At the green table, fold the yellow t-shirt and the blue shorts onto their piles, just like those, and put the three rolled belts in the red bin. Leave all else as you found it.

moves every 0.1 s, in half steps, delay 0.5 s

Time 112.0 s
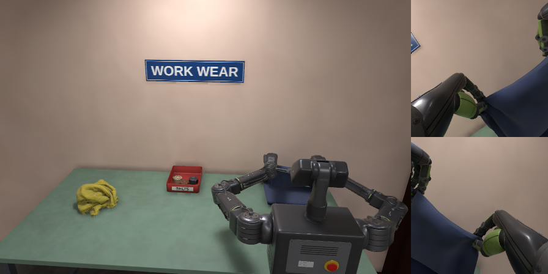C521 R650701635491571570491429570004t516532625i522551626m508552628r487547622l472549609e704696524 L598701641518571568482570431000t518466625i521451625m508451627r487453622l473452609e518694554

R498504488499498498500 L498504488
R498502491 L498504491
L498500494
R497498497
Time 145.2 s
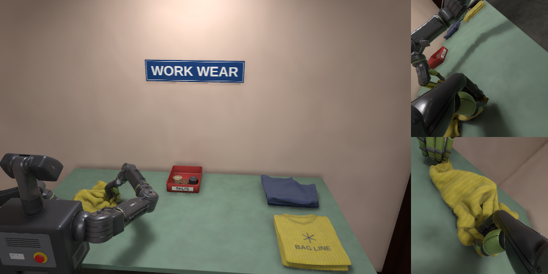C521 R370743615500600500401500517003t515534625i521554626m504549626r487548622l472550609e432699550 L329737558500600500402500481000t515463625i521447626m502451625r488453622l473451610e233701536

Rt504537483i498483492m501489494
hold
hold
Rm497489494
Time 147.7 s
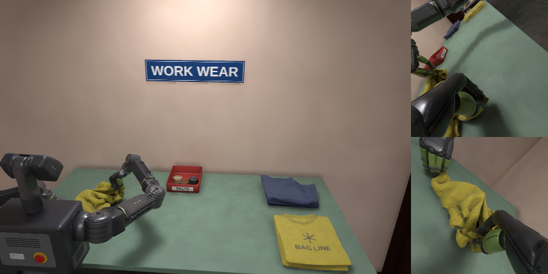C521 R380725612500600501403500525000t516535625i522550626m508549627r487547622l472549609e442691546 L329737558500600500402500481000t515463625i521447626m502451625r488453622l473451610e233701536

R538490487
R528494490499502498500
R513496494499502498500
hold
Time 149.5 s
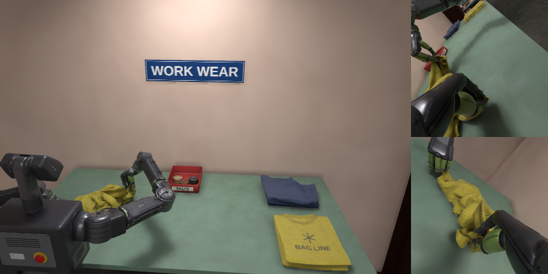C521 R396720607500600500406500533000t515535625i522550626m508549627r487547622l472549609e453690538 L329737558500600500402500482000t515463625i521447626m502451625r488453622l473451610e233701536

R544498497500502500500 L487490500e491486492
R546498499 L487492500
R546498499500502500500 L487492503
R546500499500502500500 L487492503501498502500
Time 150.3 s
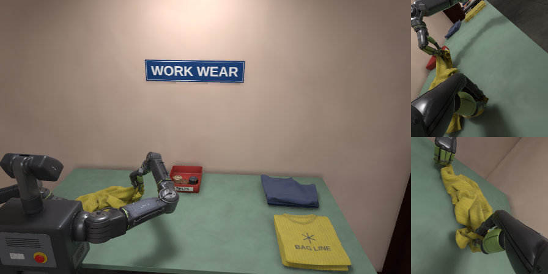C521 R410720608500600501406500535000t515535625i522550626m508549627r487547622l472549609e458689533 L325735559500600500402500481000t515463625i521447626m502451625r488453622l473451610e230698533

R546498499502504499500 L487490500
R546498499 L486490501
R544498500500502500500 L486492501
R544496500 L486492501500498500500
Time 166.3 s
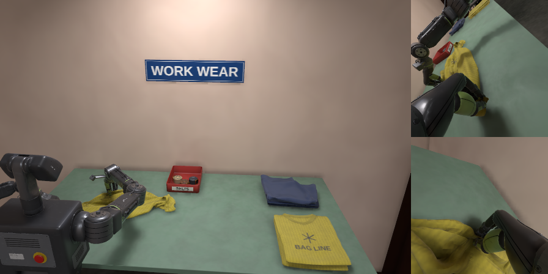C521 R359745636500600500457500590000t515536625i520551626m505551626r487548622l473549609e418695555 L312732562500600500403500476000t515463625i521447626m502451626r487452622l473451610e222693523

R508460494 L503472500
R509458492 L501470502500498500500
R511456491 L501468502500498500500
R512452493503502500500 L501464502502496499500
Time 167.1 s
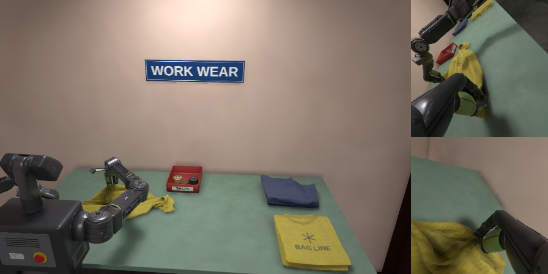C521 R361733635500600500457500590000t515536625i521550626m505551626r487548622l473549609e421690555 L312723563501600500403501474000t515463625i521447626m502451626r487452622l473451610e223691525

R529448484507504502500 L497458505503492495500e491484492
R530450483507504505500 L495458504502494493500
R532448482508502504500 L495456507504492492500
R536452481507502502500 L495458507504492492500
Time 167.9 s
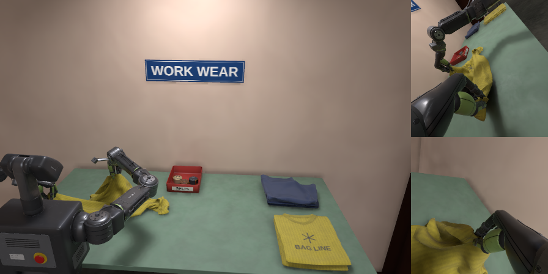C521 R370710630497600509462490592000t515536625i521550626m505552626r487548622l473549609e435680551 L310705566509600504407510465000t515463625i521447626m502451626r488452622l473451610e221685523

R539452478507504502500 L494458508504492492500
R539452478507504502500 L494458508502492493500
R539452478508504504500 L495458509503492495500
R541452477508502504500 L495456509505492493500
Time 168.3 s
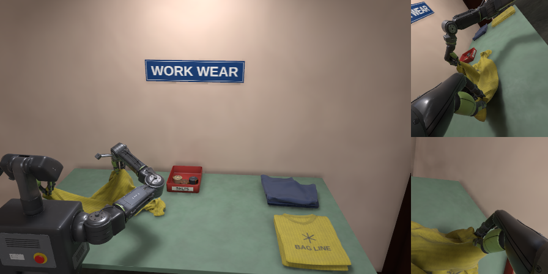C521 R378701626495599514465485592000t515536625i521550626m505552626r487548622l473549609e443678546 L309697568513599508410515460000t515463625i521447626m502451626r488452622l473451610e221684523

R541454477507502502500 L495458509505492493500t504466484
R539454475507504502500 L492456509505494493500
R538454477505504503500 L495456509502494493500
R536452478505504503500 L495456509502492493500
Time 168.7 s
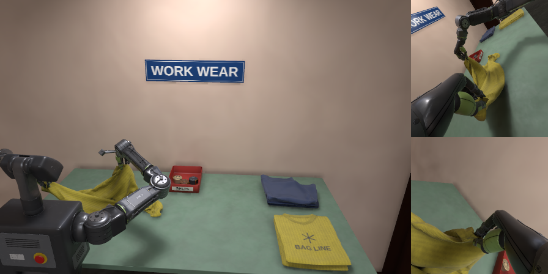C521 R386690622494598520468479592000t515536625i521550626m505552626r487548622l473549609e450675541 L307688571518598511413521455000t515463625i521447626m502451626r488452622l473451610e221682522

R535450479507504502500 L495454509505492493500
R533450478507504502500e521482475 L496454508505492493500
R531450477507504502500 L496454508505492493500
R531450477508504504500 L498454507505492493500
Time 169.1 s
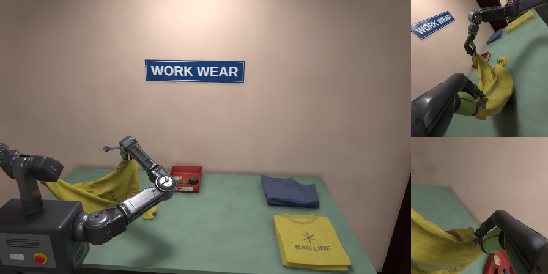C521 R394681617492596525471474592000t515536625i521550626m505552626r487548622l473549609e456673536 L306679573523596514417527451000t515462625i521447626m502450626r488452622l473451610e221680523

R529450479510504502500 L499452508505492493500
R526448478511504501500 L499452508508492491500
R525448480513502503500 L499452508510490490500e500488500
R523448478515502503500 L498450507512490490500e501488502
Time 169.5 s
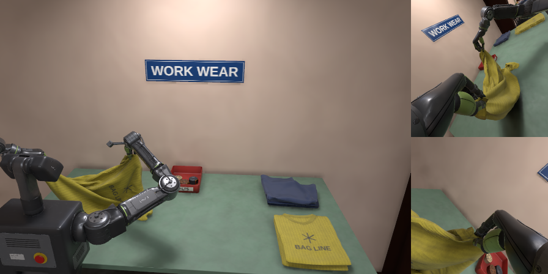C521 R400672614492595530473469591000t515536625i521550626m505552626r487548622l473549609e459671532 L305671576526595518421532448000t514462625i521447626m502450626r488452622l473451610e222679525

R525448477515504503500 L498450507512492490500e504484502
R525448477515504503500 L499450508512492490500
R523448478514504501500 L499450508512490490500
R523446478514504501500 L500448510512490490500
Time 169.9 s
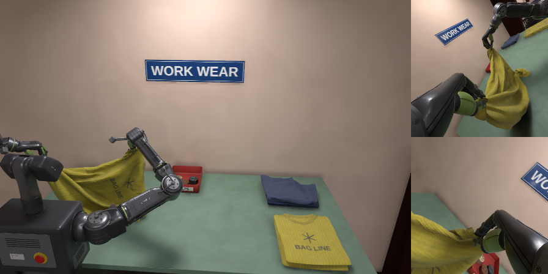C521 R407660610490592538477460589000t515536625i521550626m505552626r487548622l473549609e463668526 L305660579531592525427540444000t514462625i521447626m502450626r488452622l473451610e223675527

R523448478515504503500 L500450510511492491500
R523448478515502503500e514490476 L499448508511492491500
R522448477514502504500 L499448508512490490500
R522448477514504504500 L499448508512490490500
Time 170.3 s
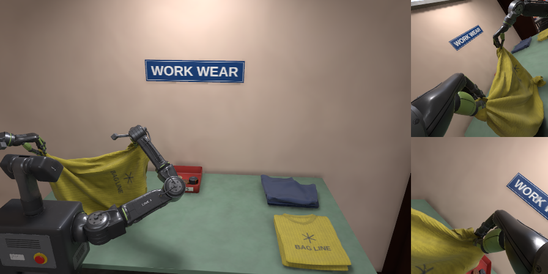C521 R412649606490587549480450584000t515536625i521550626m505552626r487548622l473549609e466667522 L305649581536586535434550444000t514462625i521447626m502450626r488452622l473451610e224673528

R521448478514504501500 L499448508511492488500
R521446478514504501500 L500446510511492488500
R521446478515504503500 L500446510512490490500
R521446478515504503500 L500444510512490490500
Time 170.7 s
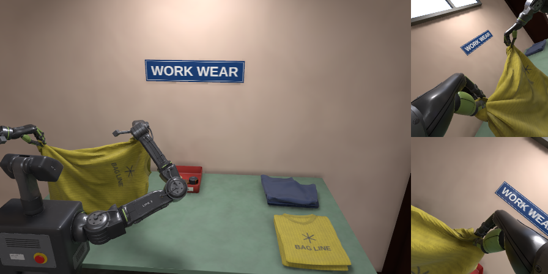C521 R417638602489581558483441579000t515536625i521550626m505552626r487548622l473549609e469665518 L305638584539581544442559444000t514462625i522447626m502450626r488452622l473451610e226670530

R519444476515504503500 L500444510512492490500
R518446475515504503500 L500446510512492490500
R517446476515504503500 L500446510511490491500
R516448479514502501500 L500446510511490491500
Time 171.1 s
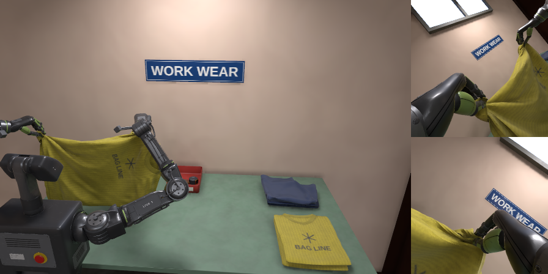C521 R421627598490574566487433573000t515536625i521550626m505552626r487548622l473549609e469663515 L305627587542573553451568446000t514462625i522447626m502450626r488452622l473451610e228666532

R516450479514502501500 L502448509511492491500
R515452480513504503500 L502452509511492491500
R512456480513504503500 L501454507511492491500
R509460482511502501500e501488492 L499458506509494492500
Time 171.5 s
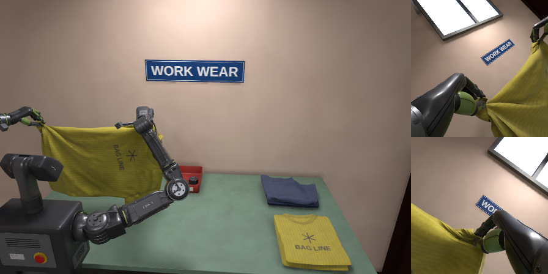C521 R425616594490567574490426566000t515536625i521550626m505552626r487548622l473549609e470662514 L305616590544566561458575448000t514462625i522447627m501450626r488452622l473451610e231664535

R510462484510502502500 L499462506508494494500
R509466485508502501500 L501466504506494495500
R507472486508502501500 L501470504506494495500
R505474488506502501500 L500474503506496495500
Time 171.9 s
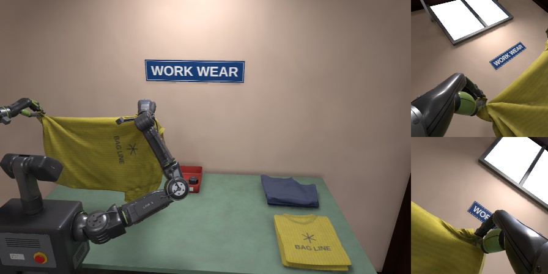C521 R429605591491558581493419558000t515536625i521550626m505552626r487548622l473549609e470659513 L306604593544558569467581452000t514461625i522447627m501450626r488452622l473451610e235658538

R504478489506502501500 L500476503505496496500
R502482490 L498480501505496496500
R504486492504500502500 L500484500
R502490493503500500500
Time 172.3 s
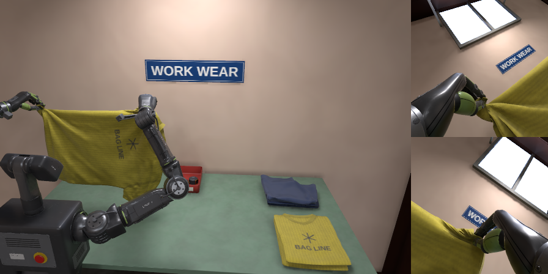C521 R431598588492553584494415553000t515536625i521550626m505552626r487548622l473549609e469657512 L306597595543553573472585455000t514461625i522447627m501450626r488452622l473451610e238655540

hold
L497498497
hold
hold
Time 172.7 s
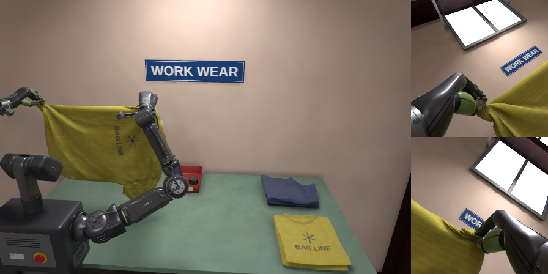C521 R432594587492550586495414550000t515536625i521550626m505552626r487548622l473549609e469656512 L307593597543550575475587456000t514461625i522447627m501450626r488452622l473451610e240654541

hold
hold
R496496495 L496498495
hold
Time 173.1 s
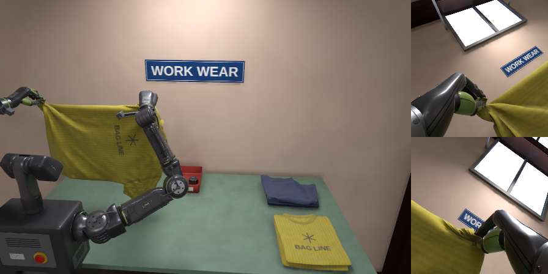C521 R432594587492550586495413550000t514536625i521550626m505552626r487548622l473549609e469656512 L307593597543550575475587457000t514461625i522447627m501450626r488452622l473451610e240654541

hold
hold
hold
hold
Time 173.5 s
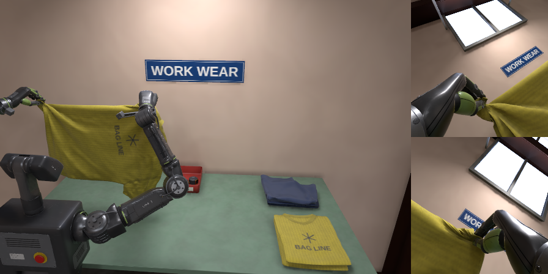C521 R432594587492550586495413550000t514536625i521550626m505552626r487548622l473549609e469656512 L307593597543550575475587457000t514461625i522447627m501450626r488452622l473451610e240654541

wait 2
R501498502 L500496503502500499500
R502496509503502500500 L501496507502498499500e502496499
R503496516 L501496514e503496500
R502496519 L501496517502498499500
R505494522502502499500 L503496523
R504494527503504500500 L504496527504498499500
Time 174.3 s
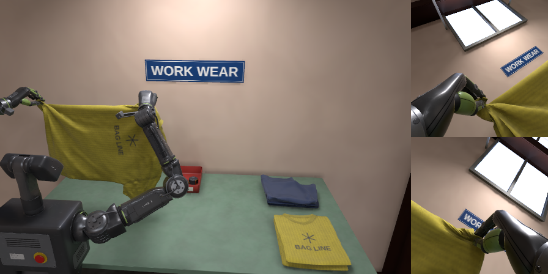C521 R432594587492550586495413550000t514536625i521550626m505552626r487548622l473549609e469656512 L307593597543549575476587457000t514461625i522447627m501450626r488452622l473451610e240654541

R505494532503504500500 L504496530504496499500
R505496535503504500500 L505496535503496497500
R508494538506506501500 L503494539503496497500
R509494542506506501500 L506494542504496499500
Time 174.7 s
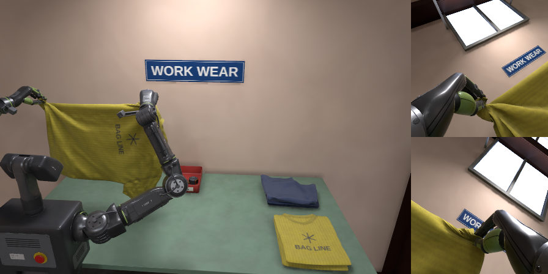C521 R433593591493549587496413549000t514536625i521550626m505552626r487548622l473549609e468656514 L307593601543549576477587457000t514461625i522447627m501450626r488452622l473451610e241653542

R508494548504506499500 L507496546504496499500
R508494550504506499500 L507496549506496498500
R508494550506506501500e484496521 L505496553506496498500
R508496553507506499500e486496517 L506496555506496498500
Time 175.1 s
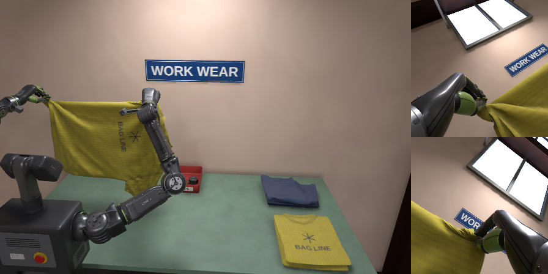C521 R434593600496547588498412547000t514536625i521550626m505552626r487548622l473549609e466656518 L309592610541547578479588458000t514461625i522447627m501450626r488452622l473451610e244654545

R508496553507506499500e481498524 L505496553505494496500
R509496552506506501500e478498526 L506496552506494498500
R508496550506506501500 L506498552506496498500
R508496550507506499500 L504498551506496498500
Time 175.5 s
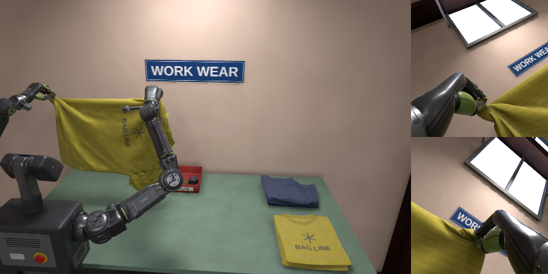C521 R437592611500544590500410544000t514536625i521550626m505552626r487548622l473549609e462655523 L310592621539544581481590461000t514461625i522447627m501450626r488452622l473451610e249654548

R506498552507508499500 L504498551506494498500
R506498552506508501500 L506496552505494496500e534490513
R506500555506506501500 L506500555506494498500e534490513
R509504558507504499500 L503504557506492498500
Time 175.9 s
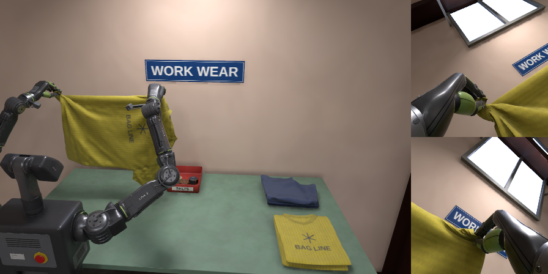C521 R439592623503541591501409541000t514536625i521550626m505552626r487548622l473549609e458654528 L312592633538540583483592463000t514461625i522447627m501450626r487452622l473451610e256654552

R505512563507504499500 L504512561506492498500
R504520564506504501500 L504518564506492498500
R501524561504504499500 L503524560506492498500
R501526551506504498500 L502526550506492498500
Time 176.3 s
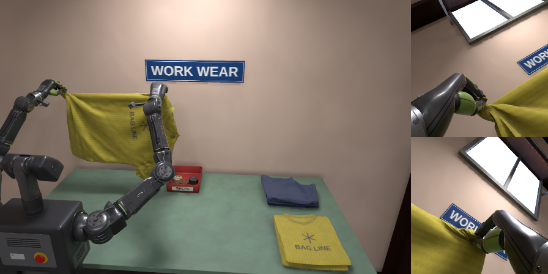C521 R441592636508537592503407537000t514536625i521550626m505552626r487548622l473549609e452654534 L314592646535537586486593466000t514461625i522447627m501450626r487452622l473451610e263652555

R498528533506504501500 L501528533504492499500
R500532516503504500500 L498532517
R499536496500502500500 L497538497500498500500
R500544482496502501500 L496544483496502501500
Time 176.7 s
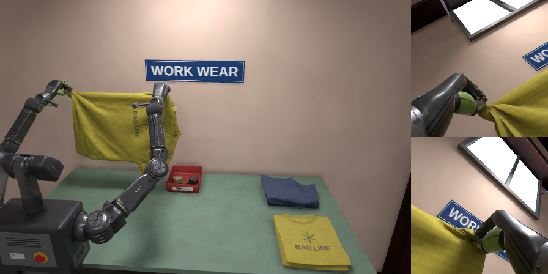C521 R442596648510534593504406534000t514536625i521550626m505552626r487548622l473549609e446654539 L314596658531534589489594468000t514461625i522447627m501450626r487452622l473451610e269652558

R497550471493500501500e542540481 L496550473493506501500
R495552465492500499500 L493552467491506502500
R496548464490498500500 L494550464491508505500
R497544461490496500500 L495544463491510505500
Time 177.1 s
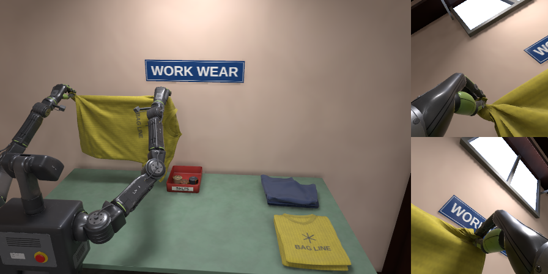C521 R442604655512532594504405532000t514536625i521550626m505552626r487548622l473549609e443659543 L315604665528532590490595469000t514461625i522447627m501450626r487452622l473451610e272658560

R498540460490496500500 L495540460491510505500e456520484
R497538458488496502500 L494538455491510505500e452514480
R496534454488494502500 L493536454489510506500e458516480
R496534451487494500500 L493538454488512505500e459514479
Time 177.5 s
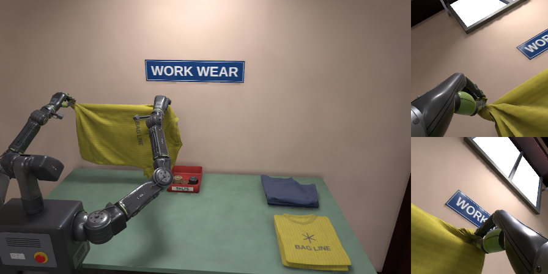C521 R442615649512538592505407537000t514536625i521550626m505552626r487548622l473549609e452668538 L314615659531538587487593465000t514461625i522447627m501450626r487452622l473451610e263667559

R496534451487494500500 L493534451488512505500e462512479
R496534451490494500500 L495534450489512506500e464514478
R496532451490496500500 L495534450491512505500e461512475
R496534451487496500500 L493536451491510505500e464510475
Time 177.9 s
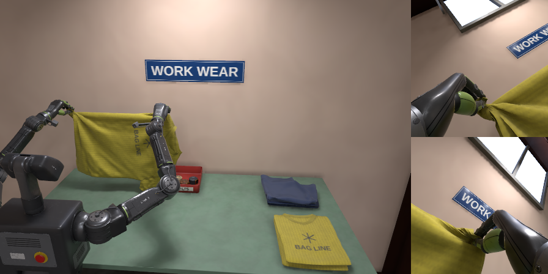C521 R441624640509544589505410544000t514536625i521550626m505552626r487548622l473549609e460672532 L314624650536544582482590460000t514461625i522447627m501450626r487452622l473451610e253672556

R495532450487494500500 L493534451489510506500
R495536453487494500500 L495536453488512505500
R496534454489494499500 L496534454489512506500
R497536456489494499500 L494536455489512509500
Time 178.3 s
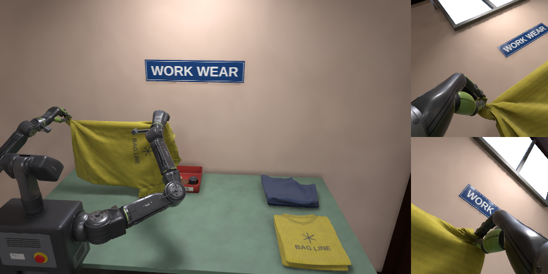C521 R440631631506550586503413550000t514536625i521550626m505552626r487548622l473549609e465675525 L313631641540550577476586456000t514461625i522447627m501450626r487452622l473451610e247674552

R497536456487494500500 L494536455489512509500
R497534456487496500500 L496536457491514508500
R496536457486496499500 L496538457491514508500
R496536457486494499500 L496536457489512509500
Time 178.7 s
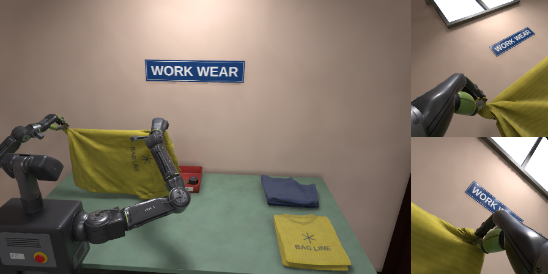C521 R439639621502557582502418557000t514536625i521550626m505552626r487548622l473549609e471677517 L312639631544557570470582452000t515461625i522447627m501450626r488452622l473451610e239677546

R497536458487494500500 L496536457489512509500
R497534458489494499500 L495536460491512508500
R497534461489496499500 L495532463492512506500
R496530464489496499500 L496530464492510506500
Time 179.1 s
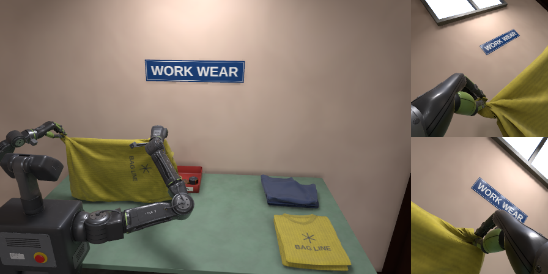C521 R439649610500565576499424565000t514536625i521550626m505552626r487548622l473549609e476678506 L311649621547565560459576450000t515461625i522447627m501450626r488452622l473451610e232680539

R497528468490496500500 L496528467494510508500
R497524471492496499500 L496526470494510508500
R498522473492496499500 L497522474494508505500
R498518476492498499500 L497518477494506505500
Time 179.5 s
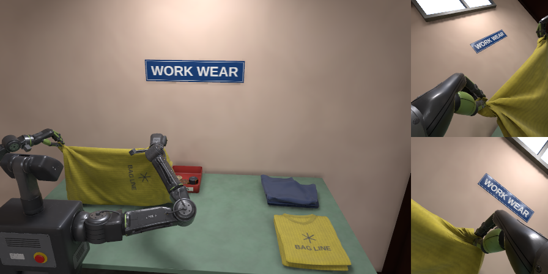C521 R438657602497571570496430571000t514536625i521550626m505552626r487548622l473549609e478679497 L311657612548571552451570449000t515461625i522447627m501450626r488452622l473451610e228682534

R499516480494498499500 L496516480495506504500
R499514483496498501500 L498514481495504504500
R499510486496498501500 L499510486497504503500
R498506488497498500500 L498506488
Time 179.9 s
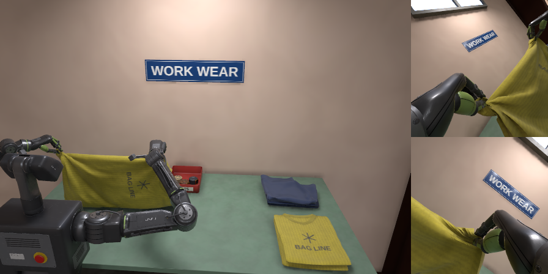C521 R437663596495576565494435576000t514536625i521550626m505552626r487548622l473549609e479679491 L310663606548575545445566449000t515461625i522447627m501450626r488452622l473451610e225683531

R499502493 L498502494498502501500
hold
hold
hold
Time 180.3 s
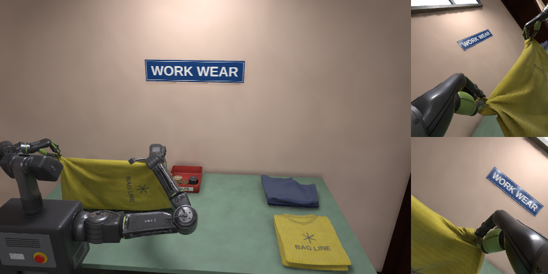C521 R437667592494578562493438578000t514536625i521550626m505552626r487548622l473549609e480679487 L310667602547578541441562449000t515461625i522447627m501450626r488452622l473451610e224683528

hold
hold
L499498498
hold
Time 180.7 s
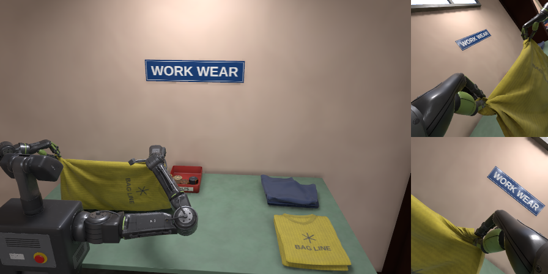C521 R437667591494578562493438578000t514536625i521550626m505552626r487548622l473549609e480679486 L310667602547579540440562449000t515461625i522447627m501450626r488452622l473451610e224683528

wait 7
R499498498 L499498498
R500498500 L498498501 B499500500
R500498503 L500498503 B498500500
R498498504 L498496504 B497500500
R498496504 L498496507 B496499500
R499496508 L498496507 B494499500
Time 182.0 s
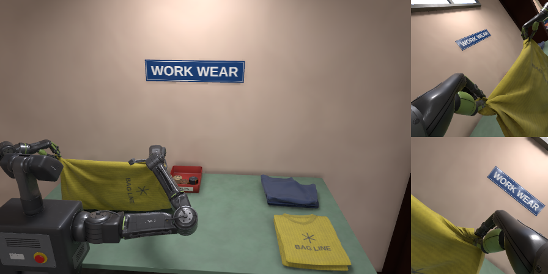C521 R437667591494578562493438578000t514536625i521550626m505552626r487548622l473549609e480679486 L310667602547579540440562449000t515461625i522447627m501450626r488452622l473451610e224683528

R500496510 L499498508 B493499500
R499496511 L499496511 B492500500
R499498514 L499498514 B492500500
R497498518 L497498518 B491499500
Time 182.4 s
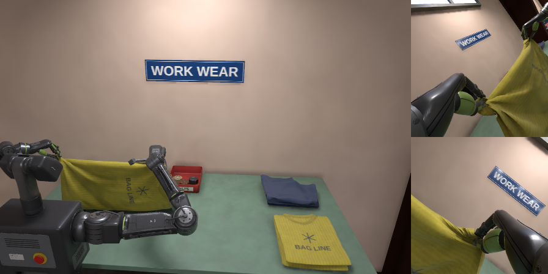C521 R437667592494579562493438578000t514536625i521550626m505552626r487548622l473549609e480679486 L310667602547579540440562449000t515461625i522447627m501450626r488452622l473451610e225684528

R498498520 L495498519e505492509 B490499499
R501496520e497498521 L500496518e506494511 B488499499
R500494518 L500494518 B488499500
R498492520 L498496523 B487499500
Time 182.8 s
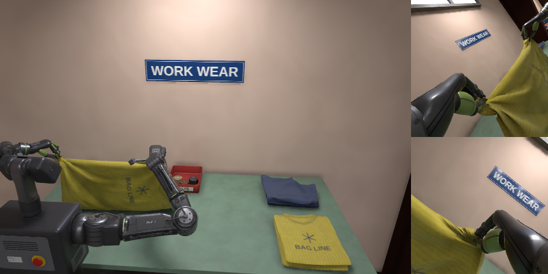C521 R437667591494578562493438578000t514536625i521550626m505552626r487548622l473549609e480679486 L310667602547579540440562449000t515461625i522447627m501450626r488452622l473451610e226684527

R499502527 L498500525 B486499500
R499500530 L497498528 B486498499
R497498528 L496496527 B486498500
R500496528 L499496527 B485499500
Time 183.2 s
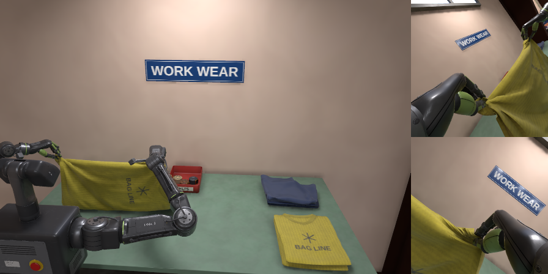C521 R437667591494578562493438578000t514536625i521550626m505552626r487548622l473549609e479679486 L310667602547579540440562449000t515461625i522447627m501450626r488452622l473451610e228683525

R499496530 L497496528 B484499500
R497494528 L497496528 B483499499
R497496528 L497496531 B483498499
R499496530 L499496530 B483498500
